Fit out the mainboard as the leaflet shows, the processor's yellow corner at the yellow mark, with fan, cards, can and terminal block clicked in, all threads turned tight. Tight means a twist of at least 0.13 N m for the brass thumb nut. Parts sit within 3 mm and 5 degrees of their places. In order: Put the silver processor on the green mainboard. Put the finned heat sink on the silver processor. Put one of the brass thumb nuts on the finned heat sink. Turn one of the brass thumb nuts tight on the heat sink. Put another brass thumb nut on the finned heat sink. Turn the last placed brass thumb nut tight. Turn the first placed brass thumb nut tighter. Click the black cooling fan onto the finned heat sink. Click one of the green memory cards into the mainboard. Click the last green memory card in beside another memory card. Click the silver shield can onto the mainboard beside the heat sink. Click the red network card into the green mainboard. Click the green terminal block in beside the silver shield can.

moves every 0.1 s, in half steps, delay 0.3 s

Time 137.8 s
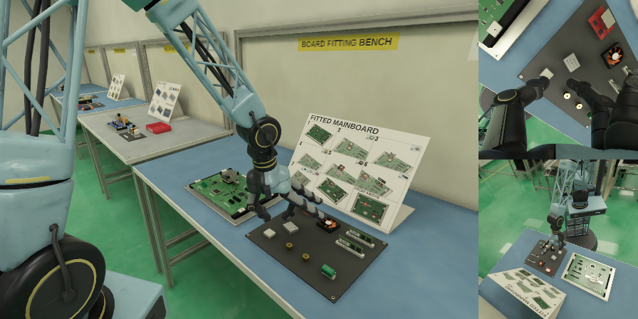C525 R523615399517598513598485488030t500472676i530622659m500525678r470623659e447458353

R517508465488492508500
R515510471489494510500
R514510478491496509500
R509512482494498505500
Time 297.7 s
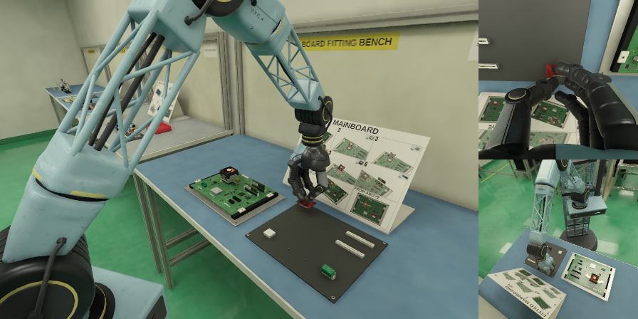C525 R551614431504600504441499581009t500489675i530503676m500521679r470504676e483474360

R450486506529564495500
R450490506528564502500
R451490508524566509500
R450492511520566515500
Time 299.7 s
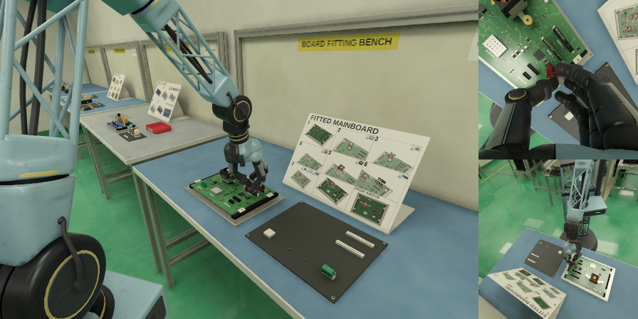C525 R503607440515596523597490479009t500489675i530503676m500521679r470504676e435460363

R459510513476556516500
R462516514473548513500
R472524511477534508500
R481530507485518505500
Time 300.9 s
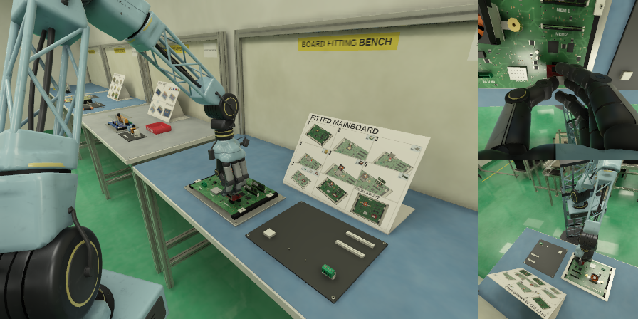C525 R488614443504600493564492424009t500489675i530503676m500521679r470504676e424470385

R500506500
R500506500
R500508500
R500508500
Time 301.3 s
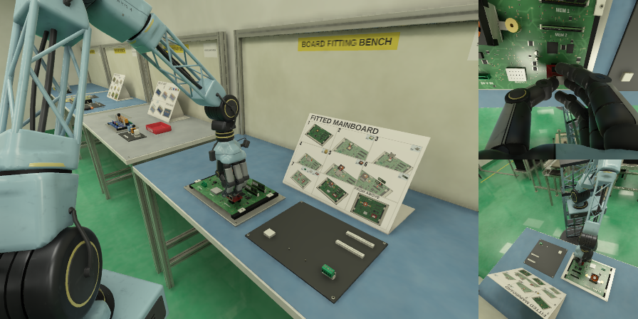C525 R488616443504600493564492424009t500489675i530503676m500521679r470504676e424470385

R500510500
R499512498
R499510498
R499514498
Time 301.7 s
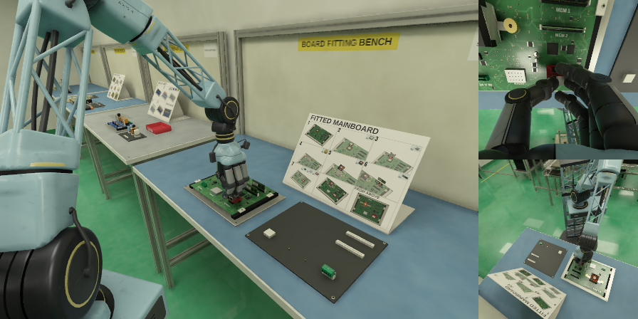C525 R488617443504600493564492424009t500489675i530503676m500521679r470504676e424471386

R500518500
R501520497
R501520497
hold
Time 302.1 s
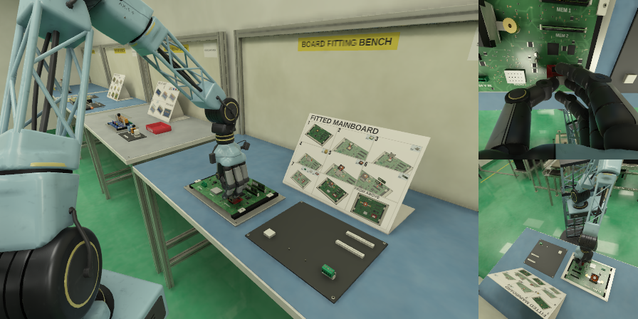C525 R488618444504600493564492424009t500490674i530503676m500522679r470504676e424471387

R501512497
R501504497
R501498497
R501494497
R499494498
hold
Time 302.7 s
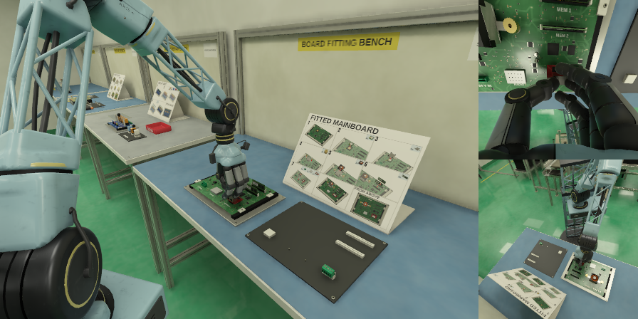C525 R488618444504600493564492424009t500490674i530503676m500522679r470504676e424471386

hold
Rt500506497i500501500m500490497r500501500
Rt500499499i500507501m500493498r500507501
Rt500492501i500513502m500497499r500513502
Rt500490501i500515502m500498499r500514502
Rt500490501m500499498
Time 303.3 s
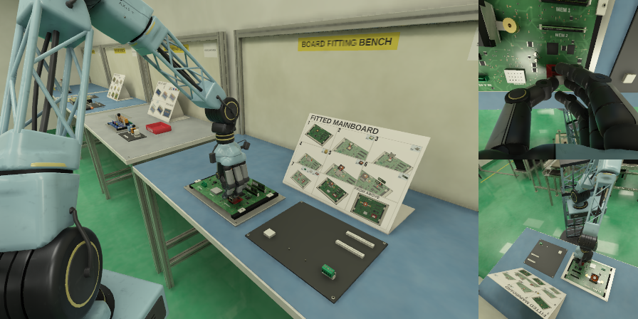C525 R488617443504600493564492424009t500489675i530504676m500521679r470504676e424471386

Rt500494501m500500499
Ri500502500
hold
R500498500
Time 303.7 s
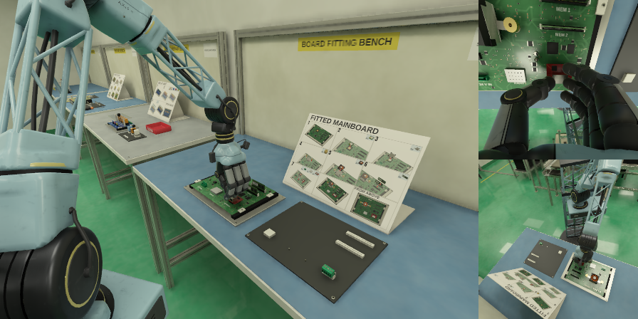C525 R488617443504600493564492424016t500480676i530518678m500519678r470518678e424471386

R500496500
R500490500
R502482499
R502476499
R502470499
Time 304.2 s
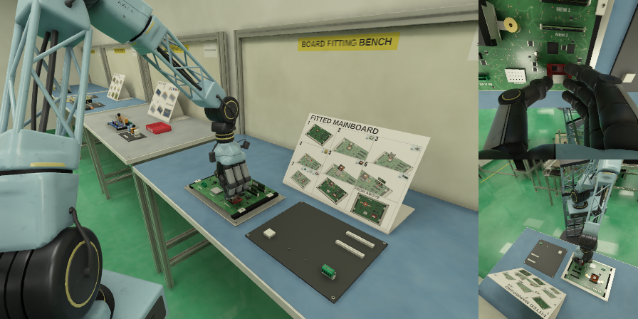C525 R488616443504600493564492424017t500479676i530519678m500519678r470519678e424470386

R500476500
hold
hold
hold
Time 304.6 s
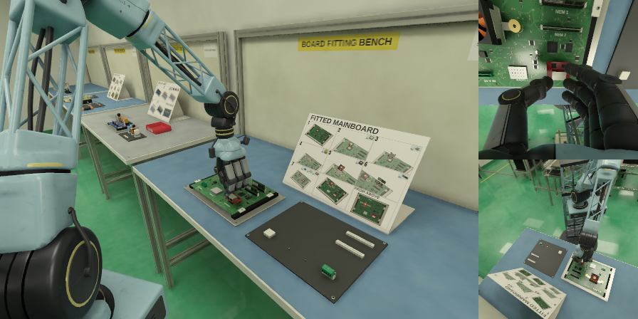C525 R488611443504600493564492424017t500479676i530519678m500519678r470519678e423468382

hold
Ri500501500r500501500
Rt500490504i500515504m500510504r500515504
Rt500470507i500548506m500533507r500548505
Rt500443504i500580494m500552504r500580494
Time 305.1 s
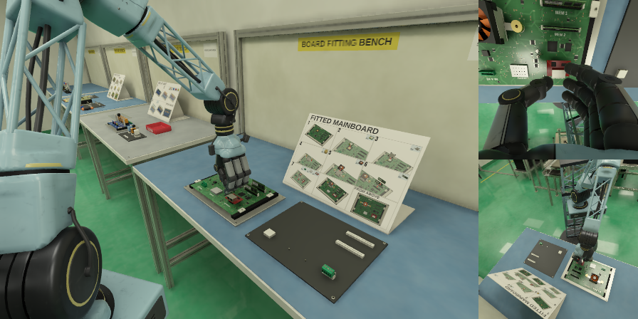C525 R488610443504600493564492424017t500479676i530519678m500519678r470519678e423468382

Rt500441498i500587478m500557497r500587478
Rt500451493i500561475m500544493r500562474
Rt500473493i500531481
Rt500487495i500512490m500511497r500513490
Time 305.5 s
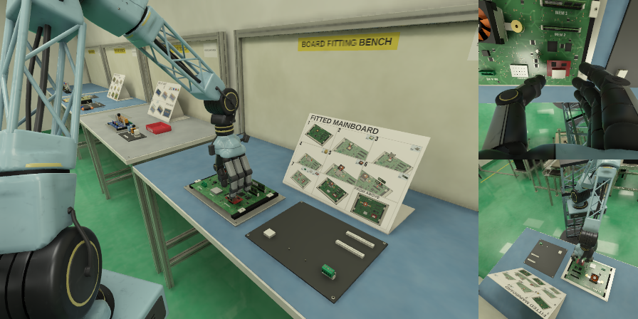C525 R488610443504600493564492424088t500445684i530576682m500556685r470576682e423468382

Rt500495498i500505496r500506495
R500498500t500499499i500505495m500498500
R503496496502500499500t500504499i500504496m500494500
R506492493504500500500t500508500m500491500
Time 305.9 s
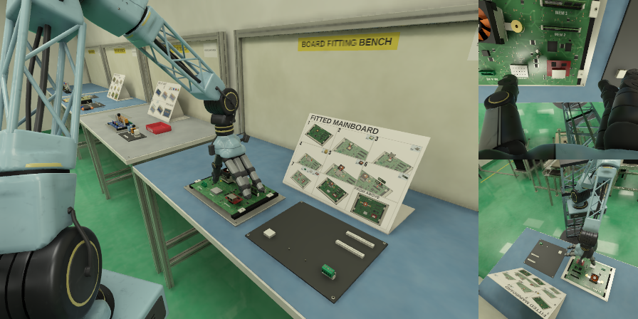C525 R488610443504600493564492424152t500409677i530620661m500590678r470624658e423468382

R508492485508500498500t500510500m500490500
R512492479512500497500t500510500m500489500
R516494473516500492500t500509500m500489500
R520494468519500493500t500507499m500489499
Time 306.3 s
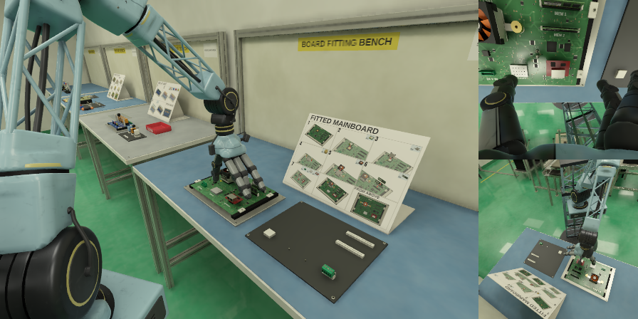C525 R489609443504600495564493424145t500414676i530624657m500583678r470621660e424467379

R524496462521500492500t500506499m500489499
R529498458520500491500t500506499m500489500
R531498454517500490500t500507499m500489500
R534500451515500490500t500508500m500489501
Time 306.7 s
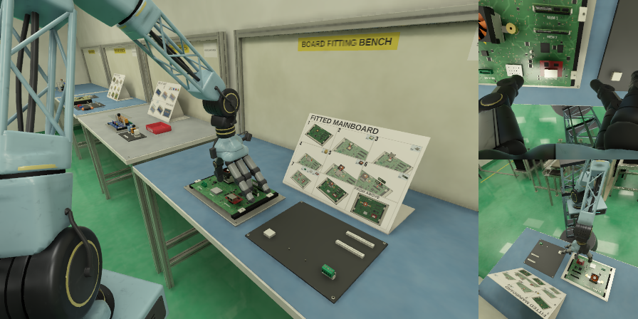C525 R493608437508599507564500424122t500424676i530625657m500569678r470621661e427461369

R536500450512500492500t500509500m500488500
R536500450508500494500t500509500m500488500
R534502451t500509500m500488500
R536502450501502497500t500509500m500489500
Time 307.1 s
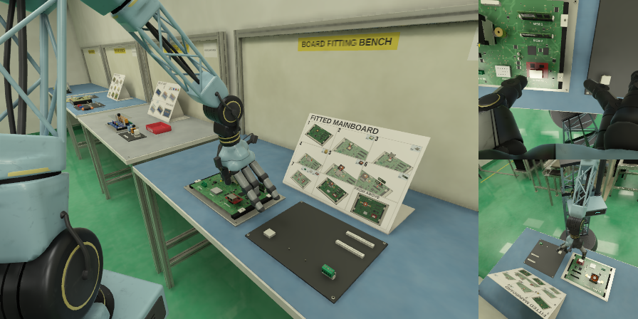C525 R500608428515597519565505424101t500432676i530625657m500556678r470621661e431457358

R536502450498502496500t500510500m500488500
R537502452t500510500m500488500
R535504452496502497500t500510500m500489500
R537504452496502497500t500510500m500495500
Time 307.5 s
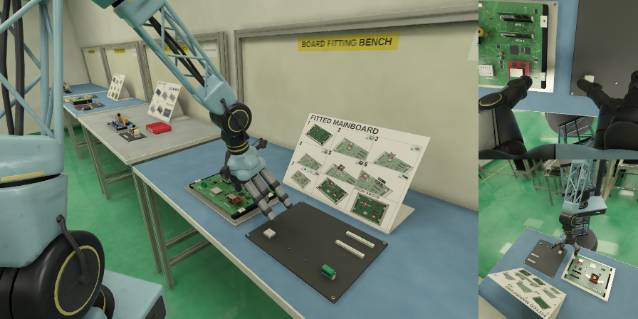C525 R507608418517596522565506424078t500441676i530625657m500543678r470621661e434456353

R537504452496502497500t500511500m500496500
R537504452496500497500t500512500
R537504452496500497500t500512500
R535504452496502497500t500512500
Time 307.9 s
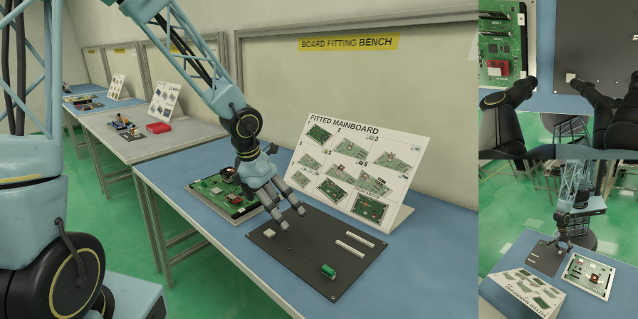C525 R514609408519596520564503423057t500452676i530625657m500532678r470621661e437456351

R537506452496502497500t500504499i500498502m500491498r500503497
R537506452496502497500t500501500i500500501m500499500r500504496
R537506452496502497500t500502500m500501500
R535506452496502497500t500503500r500503497
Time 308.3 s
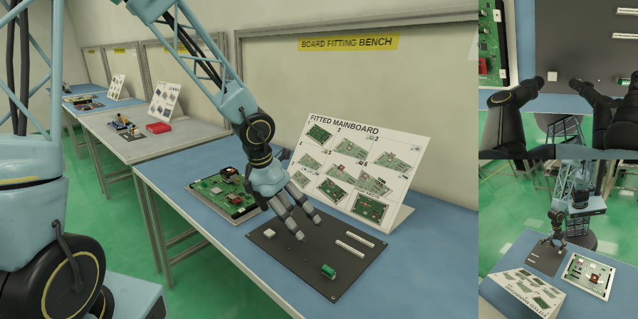C525 R522610398521596518564500423042t500465676i530625657m500530678r470621661e440456350

R537508452495500498500
R537508452495500498500t500502500i500501499
R537508452495502498500r500503497
R535506452r500506495
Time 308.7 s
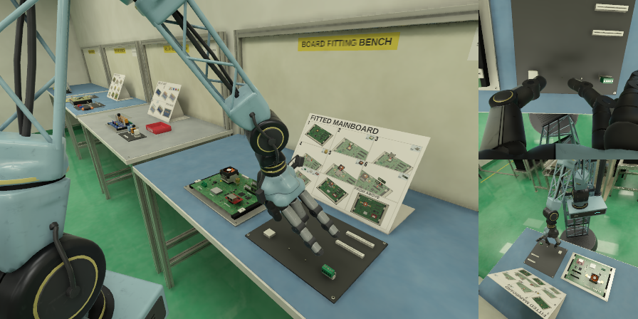C525 R530611388522596515563498422039t500467676i530624658m500529678r470619662e444456349

R535508452496502500500i500502498
R535508452
R534510455
R531510459
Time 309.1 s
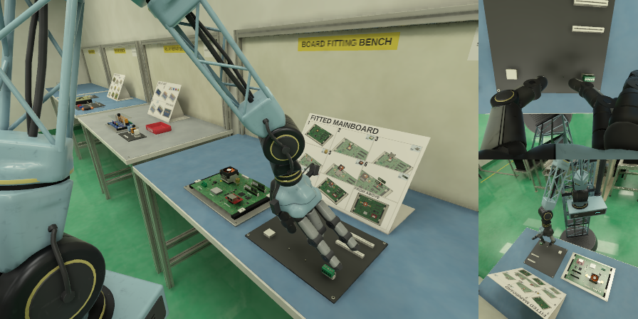C525 R537612378523596513562495422038t500468676i530623658m500529678r470620662e449457350

R527510463501500502500
R523510469
R519512475
R514512482500500500500
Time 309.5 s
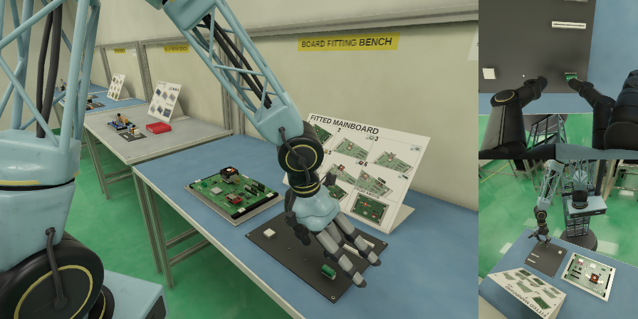C525 R544615369523597511562495422038t500468676i530623659m500529678r470624657e455459349

R508512489
R504512494
hold
hold
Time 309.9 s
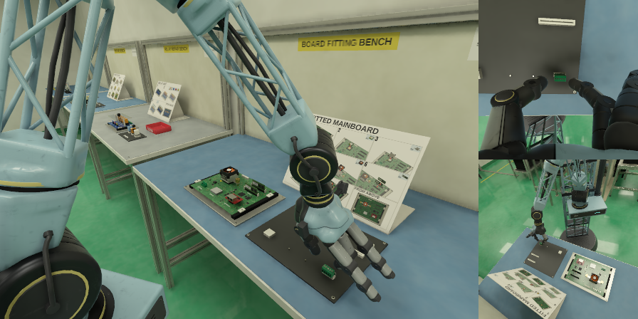C525 R548617364522597512563495422038t500468676i530623659m500529678r470624657e460460349

hold
R502510499
R504520498
R504524498
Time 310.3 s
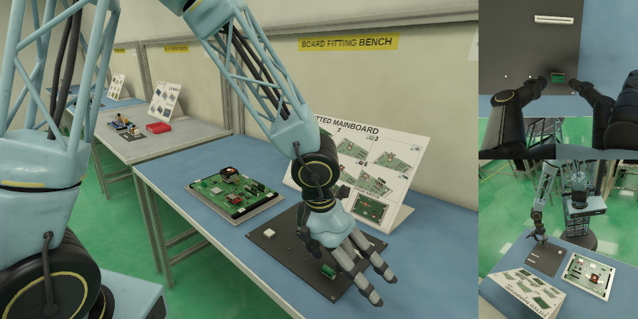C525 R548618363522597512563495422038t500468676i530623659m500529678r470624657e461460349

R502522499
R500518500
R500514500
R500510500
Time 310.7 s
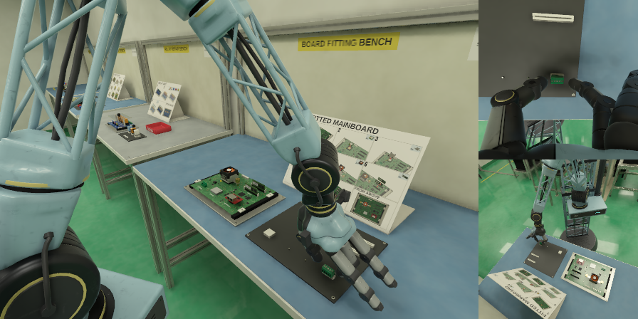C525 R548622363522597512562495422038t500468676i530623659m500529678r470624657e465462350

R500506500
R500504500
hold
hold
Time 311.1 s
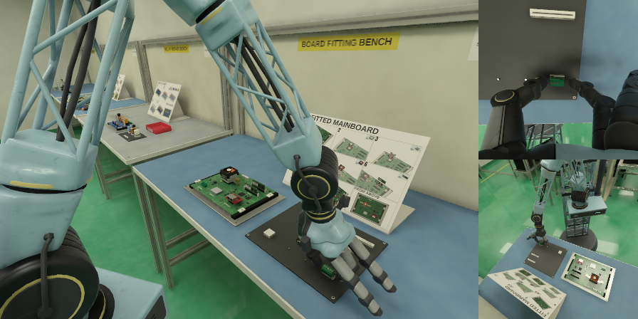C525 R548625363522597512563495422038t500468676i530623659m500529678r470624657e467463350

Rt500501500i500502498m500499500
Rt500505500m500496500
hold
Rm500496500
Rt500504500m500496500
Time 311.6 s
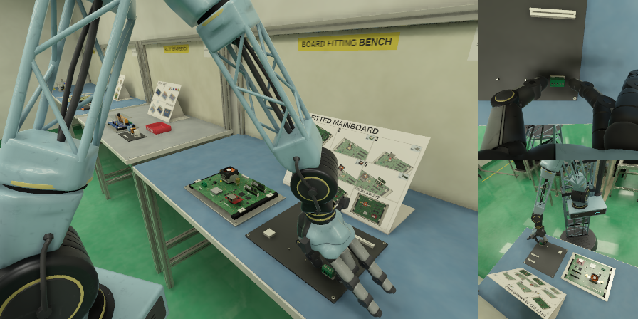C525 R548625363522597512563495422037t500469676i530622659m500529678r470624657e467463350

Rt500504500m500496500
Rt500504500m500496500
Rt500499500m500496500
Rm500495500
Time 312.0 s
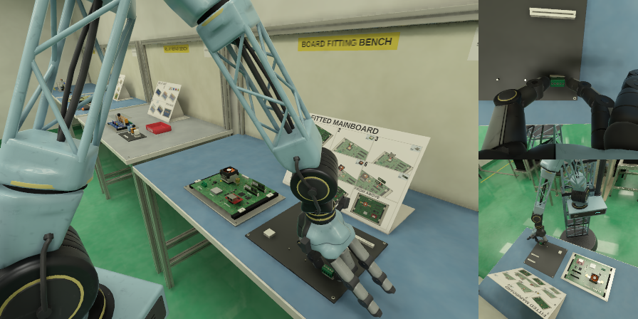C525 R548625363522597512563496422027t500474676i530622660m500524678r470624657e467463350

Rt500507498i500501499m500490497r500499501
Rt500517494i500498502m500480491r500495504
Rt500524491i500494505m500472486r500491507
Ri500492506r500492507
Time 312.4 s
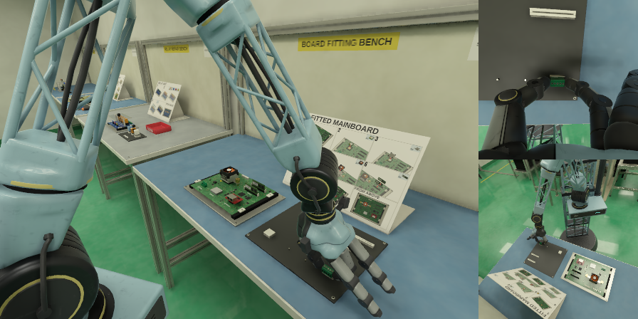C525 R548625363522597512562495422024t500473676i530622660m500520678r470624657e467463350

Ri500491506m500471487r500492506
Ri500494505r500492506
R500496500i500498501r500492505
R500490500i500501499r500492505
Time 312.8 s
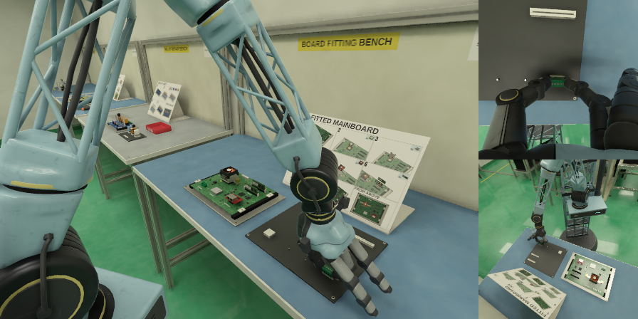C525 R548625363522597512563496422021t500476675i530611668m500520677r470616665e467463350

R500484500i500499501r500492505
R500480500i500495503r500492505
R500476500
R500474500i500498501
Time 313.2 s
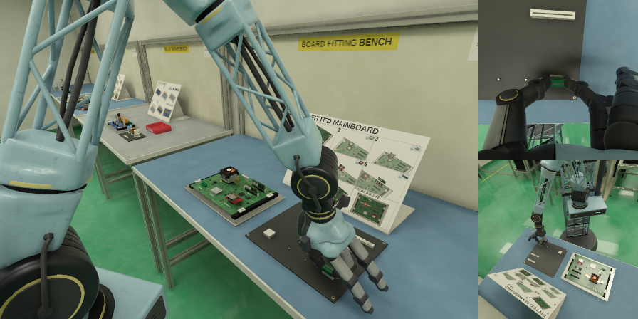C525 R548624363522597512562496422021t500476675i530608670m500520677r470606671e466462350

R500480500i500498501
hold
hold
Ri500497501
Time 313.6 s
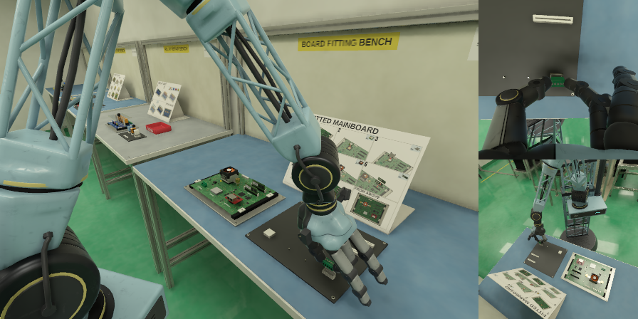C525 R548619363522597512562495422021t500476675i530604672m500520677r470600675e462460349

hold
hold
R490490511i500496502
R480480523
R461476545499500498500
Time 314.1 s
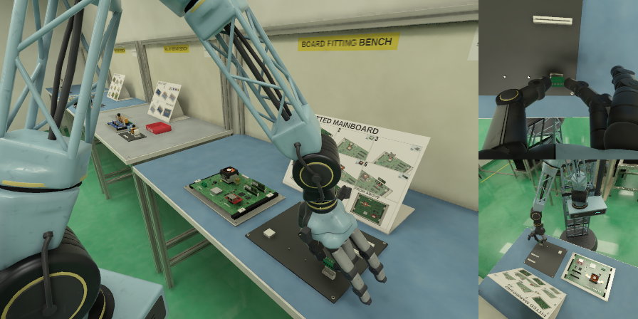C525 R549619363522597512562495422021t500476675i530600674m500520677r470600675e462460349

R448478562e450484488
R434480580502500499500e454482473
R427482588504500500500e459484471
R423484594505498502500e461488483
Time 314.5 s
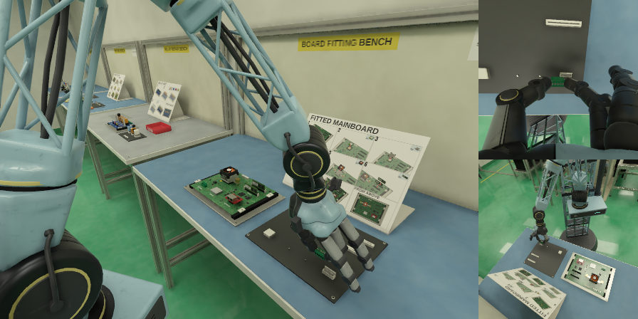C525 R541615372523597512562495422021t500476675i530597676m500520677r470600675e453458348

R422488597506498504500
R422490597509498505500
R422492597507498506500
R422492597507498506500
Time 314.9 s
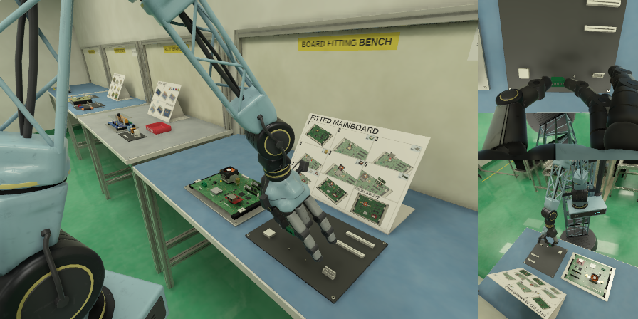C525 R526611390522596515563497422021t500476675i530597676m500520677r470600675e445455345

R422492597507498506500
R421494595507498506500
R421496595507498506500
R422498597507498506500
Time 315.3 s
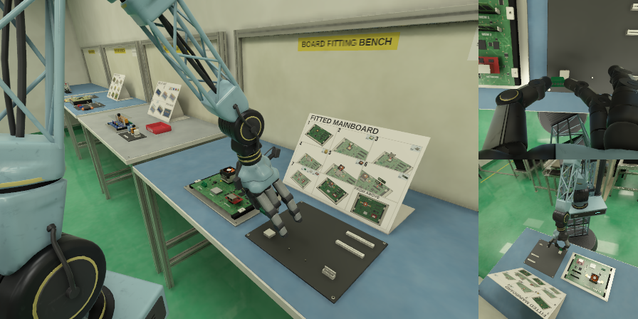C525 R510610410519596519563503423021t500476675i530597676m500520677r470600675e439455348

R422498597508498507500
R422498597506498508500
R422500597505498506500
R420502598
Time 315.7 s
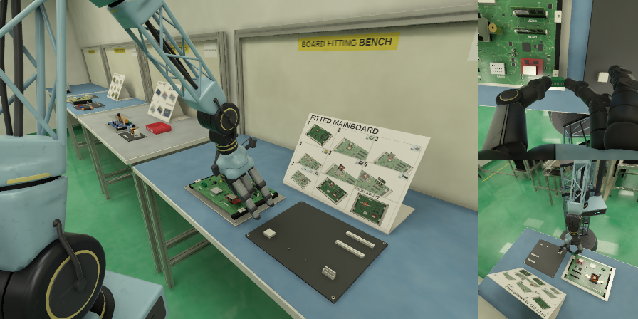C525 R493609430515596523564508424021t500476675i530597676m500520677r470600675e434456353

R421504595499500503500
R423506594491500500500e468524564
R426508595486500498500e462530573
R432512590482502495500e452538580
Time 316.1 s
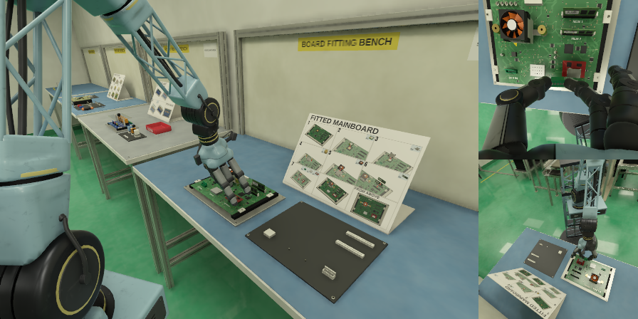C525 R477610450512596524564511424021t500476675i530597676m500520677r470600675e428459363

R439518577481502493500
R457524554486500493500
R477528531492500497500
R492518511497500499500
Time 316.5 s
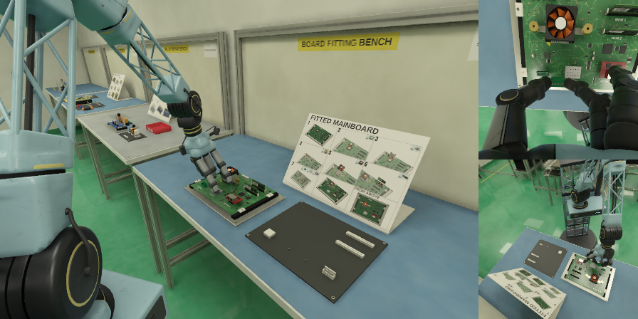C525 R462612468516598512563499423021t500476675i530597676m500520677r470600675e419467379

R497508504
hold
hold
R500502500
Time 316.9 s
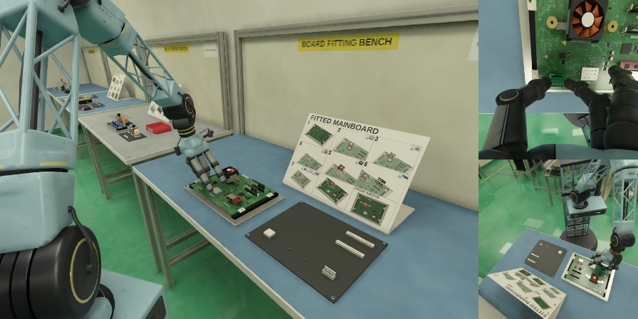C525 R459616472517598508563495423021t500476675i530597676m500520677r470600675e416471386

R499506498
R499508498499502498500
R500506500
R498506501
